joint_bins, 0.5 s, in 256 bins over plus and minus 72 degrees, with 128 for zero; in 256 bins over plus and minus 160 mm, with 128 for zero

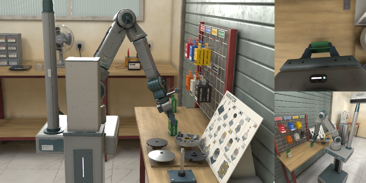R joints 41 29 -33 138 -50 -12 65, 187 -408 73, 7 -42 -90, -99 -17 0, 53. Torso joints 537. Base. Camera -1588 -234 674, 97 1 -24, 1 -100 1

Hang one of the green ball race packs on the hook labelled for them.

151 111 155 127 112 147 137 118 128 128 128 128
